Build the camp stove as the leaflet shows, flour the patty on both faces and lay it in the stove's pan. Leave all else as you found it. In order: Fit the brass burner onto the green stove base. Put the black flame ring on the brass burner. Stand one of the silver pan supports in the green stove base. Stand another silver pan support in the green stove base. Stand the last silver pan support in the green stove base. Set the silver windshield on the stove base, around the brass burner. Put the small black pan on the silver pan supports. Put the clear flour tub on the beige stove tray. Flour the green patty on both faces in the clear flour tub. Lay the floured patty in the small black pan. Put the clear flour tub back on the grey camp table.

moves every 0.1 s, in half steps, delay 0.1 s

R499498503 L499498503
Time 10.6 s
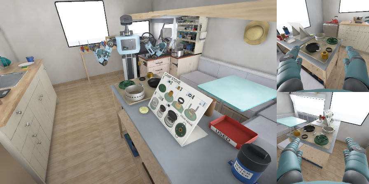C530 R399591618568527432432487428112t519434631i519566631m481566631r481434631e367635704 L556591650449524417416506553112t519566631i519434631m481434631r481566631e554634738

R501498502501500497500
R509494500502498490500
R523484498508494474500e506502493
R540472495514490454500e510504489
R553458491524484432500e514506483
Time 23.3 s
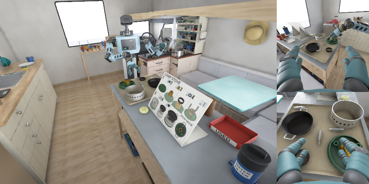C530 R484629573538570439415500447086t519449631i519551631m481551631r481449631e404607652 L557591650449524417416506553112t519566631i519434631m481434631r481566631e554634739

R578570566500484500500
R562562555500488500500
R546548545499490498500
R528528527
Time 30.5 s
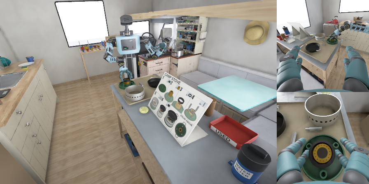C530 R461637554528571435408500460086t519449631i519551631m481539632r481456632e400606651 L557591650449524417416506553112t519566631i519434631m481434631r481566631e554634739

Rt500499500m500509500r500492500
Rm500515499r500488499
Rm500519497r500486498
Rm500516498r500490499
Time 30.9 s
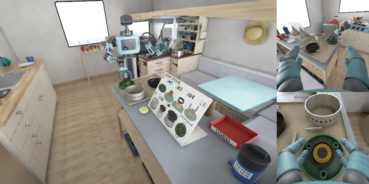C530 R461637554528571435409500460086t519449631i519551631m481547632r481450632e400606651 L557591650449524417416506553112t519566631i519434631m481434631r481566631e554634739

Rm500505500r500499500
Rm500498501r500503500
Rm500495501r500505500
hold
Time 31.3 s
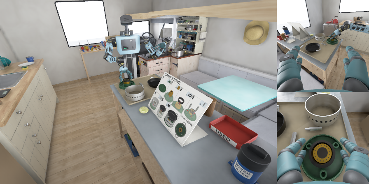C530 R461637554528571435409500460087t519448631i519551631m481555631r481446631e400606651 L557591650449524417416506553112t519566631i519434631m481434631r481566631e554634739

Rm500497500
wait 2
R496476502t500496500i500505500m500504500r500496500
R500454504500498500500m500504500
R508442518501488502500i500504500
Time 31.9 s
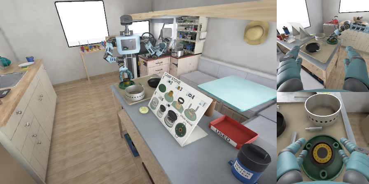C530 R461636554528571435409500460088t519448631i519552631m481552631r481448631e400606651 L557591650449524417416506553112t519566631i519434631m481434631r481566631e554634739

R519444537501476502500
R528460553502464504500
R535474563502458504500
R537484567502454505500
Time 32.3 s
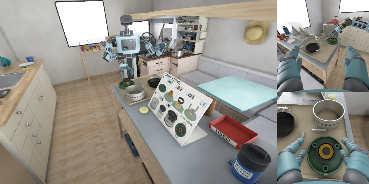C530 R464627558534571439413499450095t519445631i519555631m481555631r481445631e397604650 L557591650449524417416506553112t519566631i519434631m481434631r481566631e554634739

R540488570502452505500
R540490570502452505500
R540490570504450505500e493496499
R540490570504450505500
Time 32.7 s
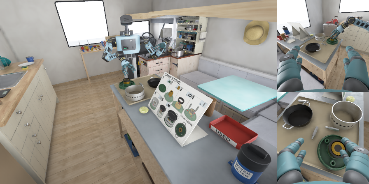C530 R471625570547573450430496429095t519445631i519555631m481555631r481445631e394605651 L557591650449524417416506553112t519566631i519434631m481434631r481566631e554634739

R540488570504452505500
R540488570502452505500
R538490566502454505500
R532492556502462504500
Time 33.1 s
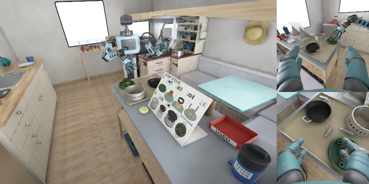C530 R478624581556576466452496413095t519445631i519555631m481555631r481445631e394605651 L557591650449524417416506553112t519566631i519434631m481434631r481566631e554634739

R523494542501470502500
R512496527
hold
hold
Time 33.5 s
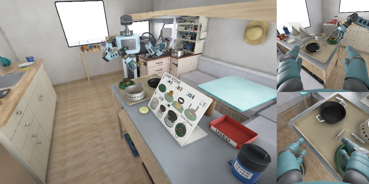C530 R483623589560577477469495405095t519445631i519555631m481555631r481445631e396604650 L557591650449524417416506553112t519566631i519434631m481434631r481566631e554634739

R499498503
hold
hold
B502500499
B509500498
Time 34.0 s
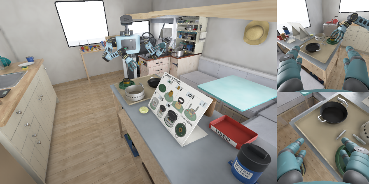C530 R483623590560577478470495405095t519445631i519555631m481555631r481445631e396604650 L557591650449524417416506553112t519566631i519434631m481434631r481566631e554634739

B519500495
B529500493
B537500490
B544500489
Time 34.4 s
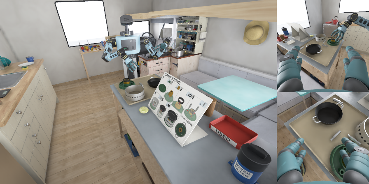C530 R482622580560577476468495405095t519445631i519555631m481555631r481445631e396604644 L556591640448523418416506555112t519566631i519434631m481434631r481566631e555634730

B550500488
B553500487
B554500486
B554500486
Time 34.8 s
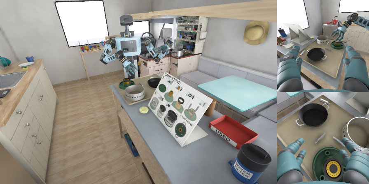C530 R479623557559577474465496407095t519445631i519555631m481555631r481445631e395604625 L556591613445524420419506558112t519566631i519434631m481434631r481566631e558634705

B552500487
B547500488
B541500489
R496496506500500500500 B534500491
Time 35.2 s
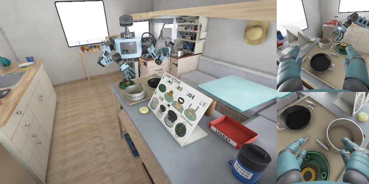C530 R475623534557577472461496408095t519445631i519555631m481555631r481445631e394604605 L554591587442524422421506561112t519566631i519434631m481434631r481566631e560634679

B526500493
B516500496
hold
hold
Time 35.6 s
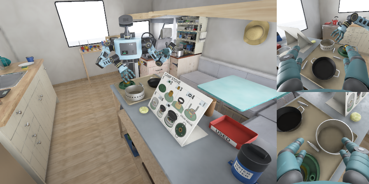C530 R472623524557577471459496409095t519445631i519555631m481555631r481445631e392604595 L552591576440524423422506563112t519566631i519434631m481434631r481566631e560634665

hold
R498500501
hold
hold
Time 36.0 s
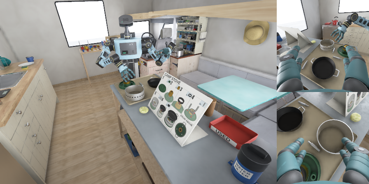C530 R473622525557577471460496409095t519445631i519555631m481555631r481445631e393604595 L552591577440523423422506562112t519566631i519434631m481434631r481566631e560634665

hold
hold
hold
hold
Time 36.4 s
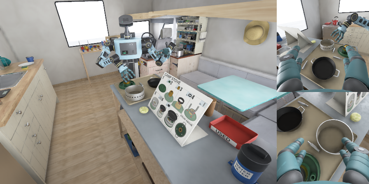C530 R473623524557577471459496409095t519445631i519555631m481555631r481445631e393604595 L552591577440524423422506562112t519566631i519434631m481434631r481566631e560634664

hold
R505498511500492500500
R514498522501484502500
R527498536501474502500
R537498547502466504500
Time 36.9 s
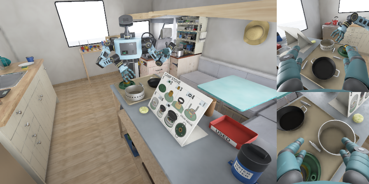C530 R474623526558577474464496407095t519445631i519555631m481555631r481445631e393604595 L552591576440524423422506562112t519566631i519434631m481434631r481566631e560634664

R542498555502460505500
R544498559502456505500
R545500561502454505500
R544502559502454504500
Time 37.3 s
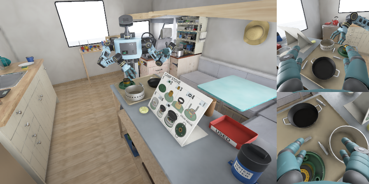C530 R482623535560579489487496401095t519445631i519555631m481555631r481445631e397604594 L552591576440524423422506562112t519566631i519434631m481434631r481566631e560634664

R546512558502454504500
R547524560502456505500
R547544560502456505500
R547560560504456505500
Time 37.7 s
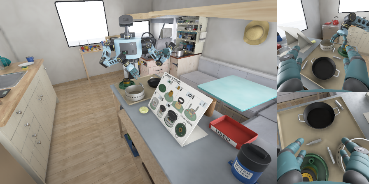C530 R490626545558581505513497401095t519445631i519555631m481555631r481445631e403603593 L552591576440524423422506562112t519566631i519434631m481434631r481566631e560634664

R543578557502458504500
R538584551502462504500
R530578542502470504500
R520562530501478502500
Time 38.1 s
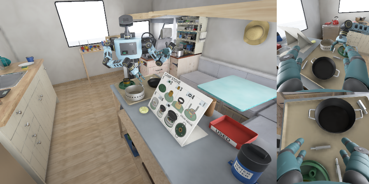C530 R497638554553582520536499407095t519445631i519555631m481555631r481445631e411605594 L553591576440524423422506562112t519566631i519434631m481434631r481566631e560634664

R510538517
R504518509
hold
hold
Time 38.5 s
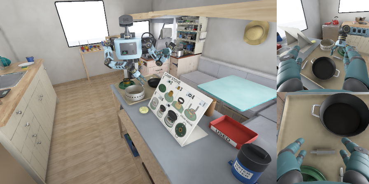C530 R499645557551583524543500410095t519445631i519555631m481555631r481445631e415607596 L552591576440524423422506562112t519566631i519434631m481434631r481566631e560634664

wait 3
R498500501
R496506502
R496510502
R496512502
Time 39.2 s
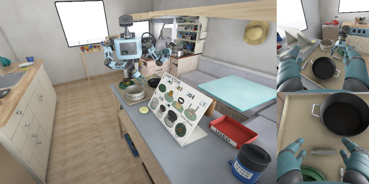C530 R499646557551583524543500410095t519445631i519555631m481555631r481445631e415607596 L552591576440524423422506562112t519566631i519434631m481434631r481566631e560634664

R496512502
R496514502501500502500
R498514501
R498514501
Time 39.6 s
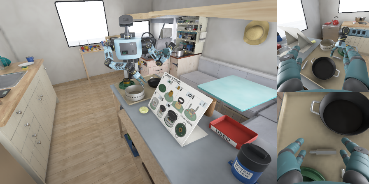C530 R499648557550583524543500410095t519445631i519555631m481555631r481445631e415608596 L552591576440524423422506562112t519566631i519434631m481434631r481566631e560634664

R499512503
R497512503
R497512503
R496514502
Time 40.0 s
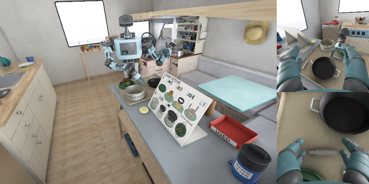C530 R499651557550583524543501410095t519445631i519555631m481555631r481445631e416609597 L552591576440524423422506562112t519566631i519434631m481434631r481566631e560634664

R498512501
hold
R499498503
hold
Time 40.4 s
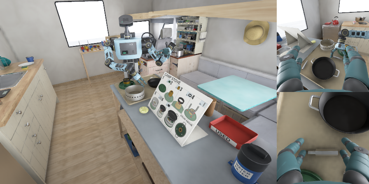C530 R499652557550583524543500410095t519445631i519555631m481555631r481445631e416609597 L552591577440524423422506562112t519566631i519434631m481434631r481566631e560634664

R498498501
hold
hold
hold
Rm500497500r500502500
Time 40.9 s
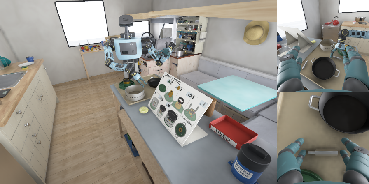C530 R499652557550583524543501410095t519445631i519555631m481556631r481445631e416609597 L552591576440524423422506562112t519566631i519434631m481434631r481566631e560634664

Rm500486501r500515501
Rm500485501
Rm500481502r500514501
Rm500481500r500513499
Rr500516500
Rr500517500
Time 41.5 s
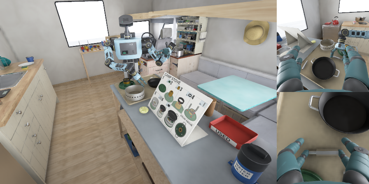C530 R499652557550583524543500410095t519445631i519555631m481548632r481453631e416609597 L552591576440524423422506562112t519566631i519434631m481434631r481566631e560634664

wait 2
R497476503501500497500 L487500499502504499500
R494452505500498496500 L472500497506508499500
R486436508493490485500 L456502494511512500500
R476436515487482475500 L443502490515516500500
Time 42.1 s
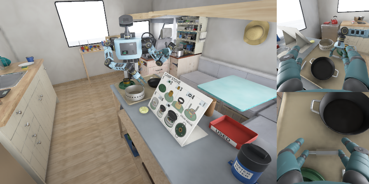C530 R499648557551582524543499410095t519445631i519555631m481547632r481453632e415609597 L550591576438525425424504565112t519566631i519434631m481434631r481566631e561633664

R469444518483476468500 L431502487520518500500
R466452517482474464500 L424504486522522499500
R466456517481472463500 L419504486522522499500
R466458517481472463500 L419506486522524499500
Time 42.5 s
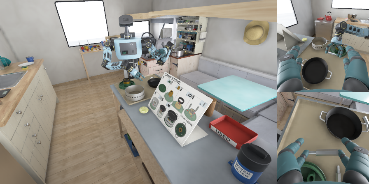C530 R494638560562575524553482417095t519445631i519555631m481547632r481453632e406612598 L539592574431533436431497573112t519566631i519434631m481434631r481566631e565630661

R467458519481472463500 L418504484522524499500
R467458519483472462500 L418504484522524501500
R466458517483472462500 L416504485522524501500
R466458517481472463500 L416506485522522501500
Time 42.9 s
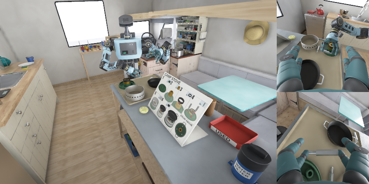C530 R489631563573563527559461430095t519445631i519555631m481547632r481453632e398616601 L525593571423541451442487580112t519566631i519434631m481434631r481566631e571625654

R466458517481472463500 L416506485522522499500
R466458517481472463500 L418506484522522499500
R469458518481472463500 L418504484522524499500
R468458517481474463500 L417504482522524501500
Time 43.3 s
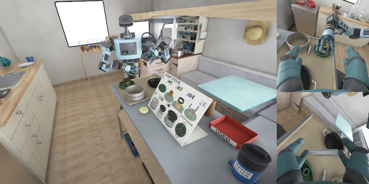C530 R484624565581549533559441445095t519445631i519555631m481547632r481453632e394619604 L511595568418546467453476585112t519566631i519434631m481434631r481566631e574619644

R468458517481474463500 L416506483522524501500
R468458517481472463500 L416508485522522499500
R468460517481472463500 L420510488517518499500
R470462516482474464500 L428514491511512500500
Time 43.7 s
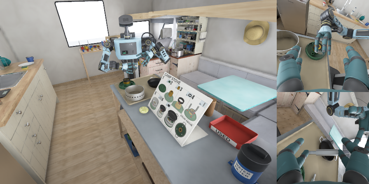C530 R479617568584536541551423461095t519445631i519555631m481547632r481453632e392621606 L497596566415550485465465587112t519566631i519434631m481434631r481566631e570616631

R473466514486478469500 L438518493506508499500
R480474513489482476500 L447522495503504501500
R489484509 L453522497
L455524498
